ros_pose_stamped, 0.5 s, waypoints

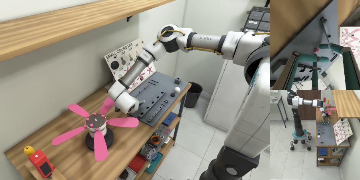R 551 -153 816, 28 -65 -71, 28 -65 71, 39, tips 0 37 173, 18 10 199, -17 10 199. Base. Camera 95 470 1544, 47 -63 -61, -80 -60 0
pose: {position: {x: 0.5513, y: -0.1528, z: 0.8163}, orientation: {x: 0.904, y: 0.187, z: 0.076, w: 0.376}}
gripper: {position: 0.0390}
thumb: {thumb_x: 0.0000, thumb_y: 0.0373, thumb_z: 0.1727}
index: {index_x: 0.0175, index_y: 0.0100, index_z: 0.1993}
middle: {middle_x: -0.0175, middle_y: 0.0101, middle_z: 0.1995}
base: {forward: 0.0000, left: 0.0000, turn_left: 0.000}

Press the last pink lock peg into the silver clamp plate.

pose: {position: {x: 0.5506, y: -0.1528, z: 0.8137}, orientation: {x: 0.904, y: 0.188, z: 0.077, w: 0.375}}
gripper: {position: 0.0332}
thumb: {thumb_x: 0.0000, thumb_y: 0.0374, thumb_z: 0.1724}
index: {index_x: 0.0135, index_y: 0.0080, index_z: 0.2003}
middle: {middle_x: -0.0135, middle_y: 0.0081, middle_z: 0.2005}
